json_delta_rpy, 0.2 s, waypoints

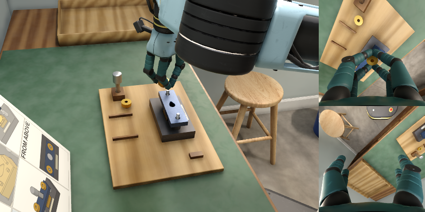R 499 -147 1115, 0 0 -100, 0 100 0, 112, tips 19 -66 131, 19 66 131, -19 66 131, -19 -66 131. L 445 187 917, 0 0 -100, -21 -98 0, 0, tips 19 6 130, 19 -5 131, -19 -5 131, -19 6 131. Camera 179 743 1334, 34 -70 -63, -88 -47 4

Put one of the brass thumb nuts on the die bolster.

{"right": {"position": {"x": -0.1, "y": -0.1, "z": 0.0}}, "left": {"position": {"x": -4.4, "y": -13.5, "z": -13.7}, "rotation": {"roll": 0.1, "pitch": 0.0, "yaw": 20.5}, "thumb": {"thumb_x": -0.2, "thumb_y": -9.3, "thumb_z": -4.1}, "index": {"index_x": 0.0, "index_y": 15.5, "index_z": -7.8}, "middle": {"middle_x": 0.0, "middle_y": 15.9, "middle_z": -7.9}, "ring": {"ring_x": 0.0, "ring_y": -15.6, "ring_z": -7.2}}}
